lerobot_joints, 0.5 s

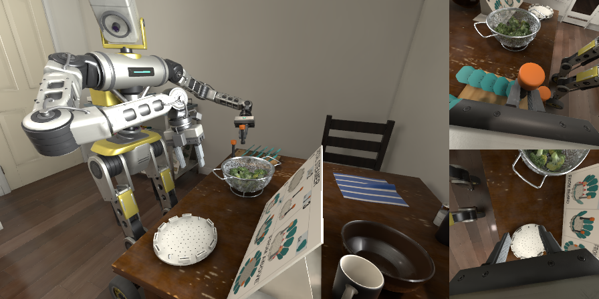R joints 62 36 -72 116 62 -92 -30, 404 -92 194, 18 10 -98, 95 23 19, 58. L joints -18 66 8 83 120 -76 -102, 353 410 139, 24 -73 -64, -97 -24 -8, 15. Torso joints 463. Base. Camera 796 -573 484, -46 81 -37, 87 49 1
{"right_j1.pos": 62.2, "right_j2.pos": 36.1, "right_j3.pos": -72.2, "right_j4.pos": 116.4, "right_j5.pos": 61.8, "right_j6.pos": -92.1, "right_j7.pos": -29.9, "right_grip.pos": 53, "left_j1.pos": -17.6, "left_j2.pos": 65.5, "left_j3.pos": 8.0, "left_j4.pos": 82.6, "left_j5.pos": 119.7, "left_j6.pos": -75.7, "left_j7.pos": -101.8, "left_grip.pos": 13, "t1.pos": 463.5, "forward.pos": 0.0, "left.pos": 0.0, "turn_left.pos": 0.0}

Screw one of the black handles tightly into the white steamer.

{"right_j1.pos": 66.5, "right_j2.pos": 21.9, "right_j3.pos": -72.1, "right_j4.pos": 123.0, "right_j5.pos": 57.7, "right_j6.pos": -99.7, "right_j7.pos": -13.0, "right_grip.pos": 53, "left_j1.pos": -11.2, "left_j2.pos": 66.5, "left_j3.pos": -2.9, "left_j4.pos": 110.7, "left_j5.pos": 105.5, "left_j6.pos": -54.7, "left_j7.pos": -76.6, "left_grip.pos": 0, "t1.pos": 464.2, "forward.pos": -0.2, "left.pos": 0.0, "turn_left.pos": 0.0}
